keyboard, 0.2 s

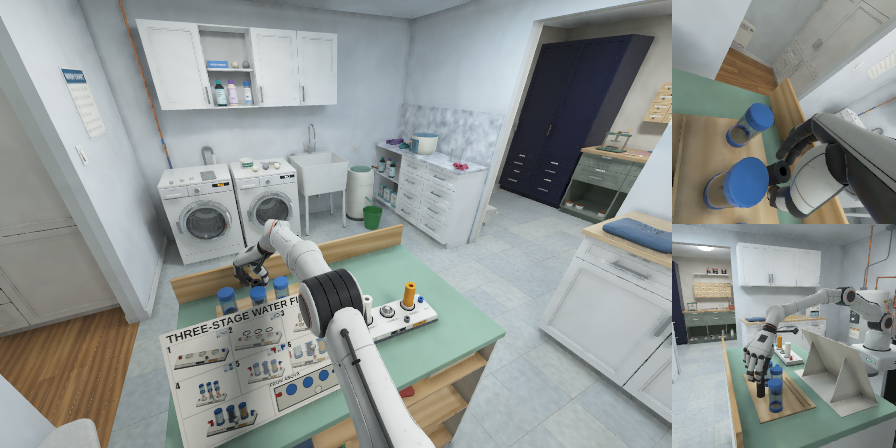R -307 677 769, 5 99 16, -95 -1 32, 47, tips 21 32 177, 34 100 178, 9 101 178, -14 57 94, -30 55 84. Base. Camera 1644, 0 48 88, 100 0 0

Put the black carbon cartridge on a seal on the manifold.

> x9 thumb 0 1 0 index 0 -3 0 middle 0 -3 0
